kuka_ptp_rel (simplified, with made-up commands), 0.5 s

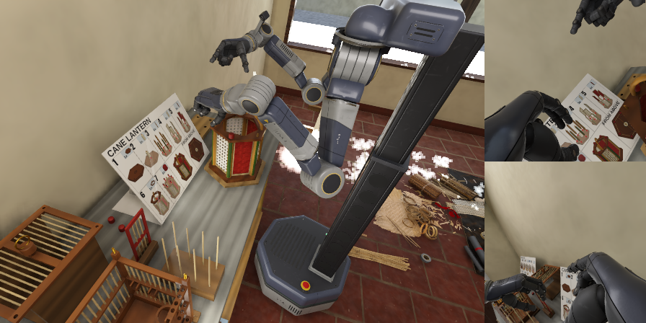R joints -31 41 11 82 58 -77 13, 457 191 434, -46 78 -41, 79 58 21, 71, tips 15 -12 123, 15 104 124, 6 43 74, -10 40 66, -22 39 59. L joints 102 26 -54 121 64 -83 -29, 402 369 336, 37 -8 -93, -91 19 -38, 30, tips 15 -24 125, 24 -69 125, 7 -69 125, -10 -40 66, -21 -39 60. Torso joints 723. Base. Camera -5 889 735, 36 -67 -65, -84 -53 9

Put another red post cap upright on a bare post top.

R: PTP_REL {A1 15.25, A2 8.30, A3 -24.87, A4 -4.42, A5 1.96, A6 1.69, A7 5.58}
L: PTP_REL {A1 0.09, A2 -0.12, A3 -0.04, A4 -0.01, A5 -0.01, A6 -0.01, A7 -0.13}
L: GRIP(30.2)
